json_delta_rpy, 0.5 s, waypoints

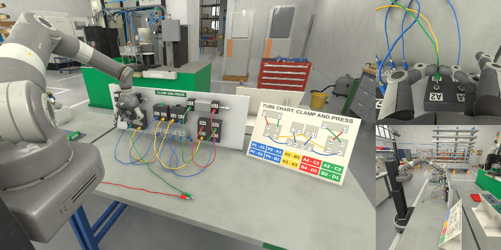R 699 142 929, -1 0 -100, 13 99 0, 2, tips 0 -14 158, 30 95 176, 0 11 160, -30 95 176. Base. Camera -166 -378 1392, 87 19 -45, 21 -98 -2

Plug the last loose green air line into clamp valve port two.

{"arm": {"position": {"x": 1.2, "y": -1.0, "z": -0.2}, "rotation": {"roll": 0.0, "pitch": -0.3, "yaw": 0.0}, "grip": 0.00, "thumb": {"thumb_x": 0.0, "thumb_y": 14.0, "thumb_z": -9.3}, "index": {"index_x": 0.0, "index_y": -0.3, "index_z": 0.2}, "middle": {"middle_x": 0.0, "middle_y": -21.3, "middle_z": -14.2}, "ring": {"ring_x": 0.0, "ring_y": -0.1, "ring_z": 0.1}}, "base": {"forward": -0.1, "left": 0.0, "turn_left": 0.0}}
